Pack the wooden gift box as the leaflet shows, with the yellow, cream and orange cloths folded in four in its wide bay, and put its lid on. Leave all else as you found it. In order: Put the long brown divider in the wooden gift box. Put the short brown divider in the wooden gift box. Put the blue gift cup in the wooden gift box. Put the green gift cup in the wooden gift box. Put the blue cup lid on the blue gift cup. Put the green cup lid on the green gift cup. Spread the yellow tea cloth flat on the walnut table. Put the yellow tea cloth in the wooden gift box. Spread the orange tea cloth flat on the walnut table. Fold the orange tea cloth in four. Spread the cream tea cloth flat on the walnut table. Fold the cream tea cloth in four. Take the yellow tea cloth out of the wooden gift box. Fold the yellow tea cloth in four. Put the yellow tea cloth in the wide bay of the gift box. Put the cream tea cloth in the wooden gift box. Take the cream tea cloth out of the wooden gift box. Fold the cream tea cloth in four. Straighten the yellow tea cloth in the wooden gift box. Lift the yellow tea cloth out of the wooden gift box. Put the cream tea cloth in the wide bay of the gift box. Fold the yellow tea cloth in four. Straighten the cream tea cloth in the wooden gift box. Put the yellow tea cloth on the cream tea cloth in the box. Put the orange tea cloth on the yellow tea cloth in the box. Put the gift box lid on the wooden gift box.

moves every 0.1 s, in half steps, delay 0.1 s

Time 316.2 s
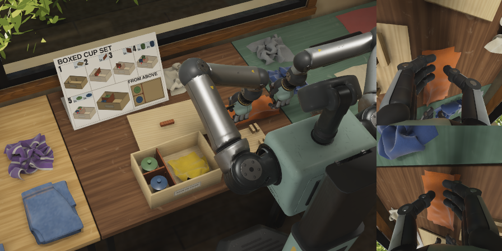C551 R610870589485594531541534415011t500484645i523513647m500513647r477513647e687772577 L565869566485594531460465585011t500516645i523487647m500487647r477486647e519765516

R494500518t500505500i500494500m500494500r500494500 L488500521t500495500i500506500m500506500r500505500e496502499
R493500522t500505500i500494500m500494500r500495500 L486500524t500495500i500506500m500506500r500505500
R494500523t500505500i500495500m500495500r500494500 L485500526t500495500i500505499m500505500r500505500
R494502523t500505500 L485498526t500495500r500505500
R494502521t500504499i500497499m500497499r500498499 L486500524t500498499i500503499m500502499r500502499
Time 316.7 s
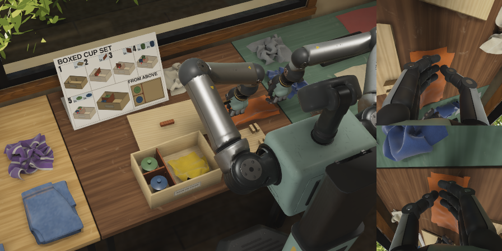C551 R609870595485594531541534415000t500490645i523506647m500506647r477507647e686773577 L562870573485594531460466585000t500510645i523494647m500494647r477493647e519765516

R491504521t500507497i500496498m500494498r500496498 L486500524t500494498i500504499m500505498r500503499
R491506521t500504498i500498499m500496498r500498499 L486502524501500498500t500496498i500502499m500504498r500501499
R492506519 L485504522
R492508517 L485506522
R492510517 L485508522
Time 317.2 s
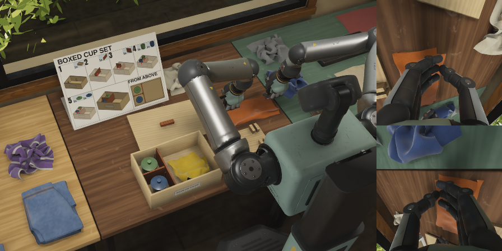C551 R607872602485594531541534415000t500492645i523502646m500507647r477503646e684775578 L558871581485594531459466585000t500508645i523498646m500494647r477496646e519768517

R492512517500500500500 L487512520
R490512515 L488514519
R490512513 L489514514
R493512509 L490514513
R493510505e488502503 L493512509
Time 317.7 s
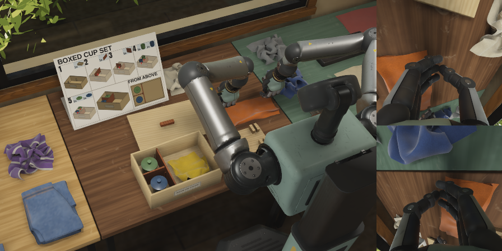C551 R605876606485594531541534415000t500492645i523502646m500507647r477503646e681778579 L555875586485594531459466585000t500508645i523498646m500494647r477496646e519772518

R493508505 L493510505
R495506503 L495508503
R497504500t500502499m500497499 L496504502t500498499
L497502500
hold
